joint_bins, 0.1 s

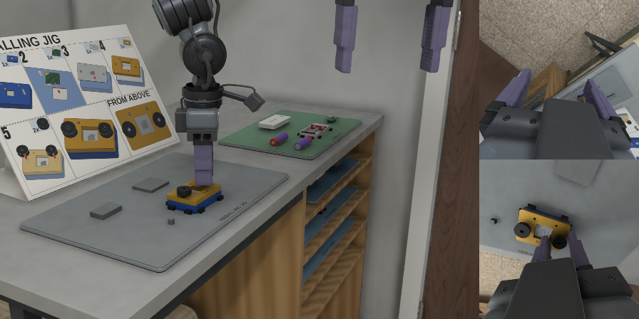R joints 57 43 -130 88 -25 -22 -169, 278 -308 50, 0 0 -100, -87 -49 0, 34. L joints 5 -2 -35 103 9 -108 64, 387 17 285, 0 -2 -100, 60 -80 1, 94. Torso joints 700. Camera 1027 178 382, -83 -46 -32, -49 87 0

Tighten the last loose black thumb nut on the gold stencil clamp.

128 128 128 128 128 128 129 72 128 128 128 128 128 128 128 255 128
